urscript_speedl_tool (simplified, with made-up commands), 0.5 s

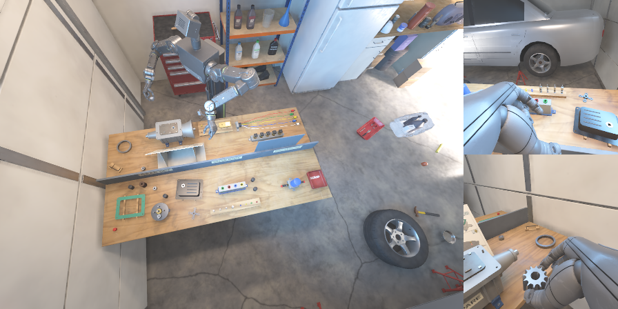R -624 1184 962, 37 75 -54, -82 0 -57, 15, tips 14 20 104, 14 58 105, 6 37 53, -9 36 47, -19 35 43. L -126 1046 552, -46 82 -34, -63 -3 78, 30, tips 13 -10 105, 12 -68 106, 5 -36 62, -8 -34 55, -18 -33 50. Base. Camera 1447, 4 93 37, 100 -4 0

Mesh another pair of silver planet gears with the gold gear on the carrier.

right: speedl(in_tool([-0.002, 0.002, 0.000, 0.00, 0.00, 0.00]), a=5)
right: rq_move(255)
right: set_thumb([0.000, 0.000, 0.000])
right: set_index([0.000, 0.000, 0.000])
right: set_middle([0.000, 0.000, 0.000])
right: set_ring([0.000, 0.000, 0.000])
right: set_little([0.000, 0.000, 0.000])
left: speedl(in_tool([0.002, 0.002, 0.001, 0.00, 0.00, 0.00]), a=5)
left: rq_move(162)
left: set_thumb([0.000, 0.000, 0.000])
left: set_index([0.000, 0.000, 0.000])
left: set_middle([0.000, 0.000, 0.000])
left: set_ring([0.000, 0.000, 0.000])
left: set_little([0.000, 0.000, 0.000])
set_base([0.129, -0.117, -0.201])
